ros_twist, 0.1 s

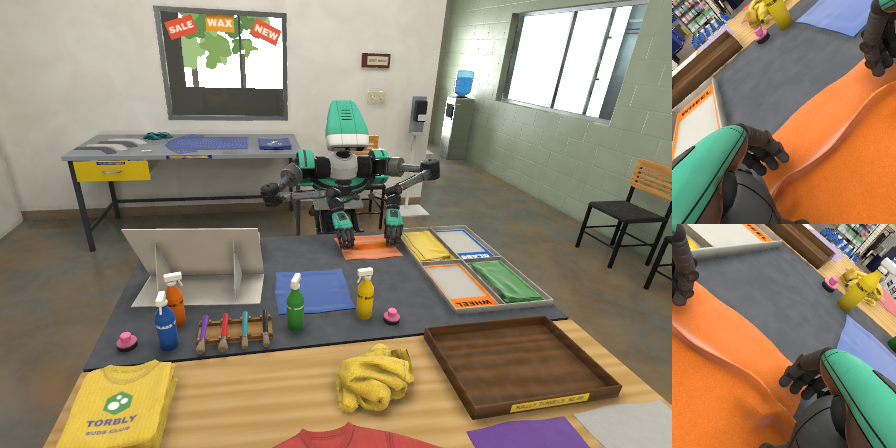R 620 -84 35, 3 8 -100, 99 16 4, 61, tips 15 9 124, 21 85 125, 4 85 125, -13 85 122, -28 88 110. L 612 102 34, 1 -8 -100, -99 15 -3, 62, tips 15 -8 125, 21 -85 126, 4 -86 126, -13 -86 121, -27 -84 111. Base. Camera 2096 -459 806, -89 19 -41, 20 98 4

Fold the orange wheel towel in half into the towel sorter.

right_twist: {linear: {x: -0.003, y: -0.001, z: -0.009}, angular: {x: 0.00, y: 0.00, z: 0.00}}
right_gripper: {position: 0.061}
right_thumb: {thumb_x: 0.000, thumb_y: 0.000, thumb_z: 0.000}
right_index: {index_x: 0.000, index_y: 0.000, index_z: 0.000}
right_middle: {middle_x: 0.000, middle_y: 0.000, middle_z: 0.000}
right_ring: {ring_x: 0.000, ring_y: 0.000, ring_z: 0.000}
right_little: {little_x: 0.000, little_y: 0.000, little_z: 0.000}
left_twist: {linear: {x: -0.004, y: 0.000, z: -0.009}, angular: {x: 0.00, y: 0.00, z: 0.00}}
left_gripper: {position: 0.062}
left_thumb: {thumb_x: 0.000, thumb_y: 0.000, thumb_z: 0.000}
left_index: {index_x: 0.000, index_y: 0.000, index_z: 0.000}
left_middle: {middle_x: 0.000, middle_y: 0.000, middle_z: 0.000}
left_ring: {ring_x: 0.000, ring_y: 0.000, ring_z: 0.000}
left_little: {little_x: 0.002, little_y: 0.012, little_z: 0.003}
cmd_vel: {linear: {x: 0.000, y: 0.000}, angular: {z: 0.00}}
